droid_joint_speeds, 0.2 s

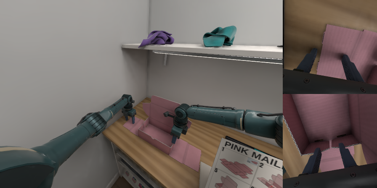R joints 90 12 -116 74 99 -66 -15, 508 -48 79, 0 0 -100, 96 -26 -1, 43. L joints 59 18 -39 32 46 -84 -12, 603 294 15, -2 -7 -100, -26 -96 7, 60. Torso joints 500. Base. Head 19 31. Camera 111 29 592, 82 28 -51, 32 -95 0

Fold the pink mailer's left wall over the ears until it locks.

[0.00, 0.01, 0.00, 0.01, 0.00, 0.00, 0.00, 0.63, -0.07, 0.02, 0.00, 0.19, -0.01, -0.06, 0.11, 0.45, 0.000, 0.000, 0.000, 0.00, 0.00, 0.00]
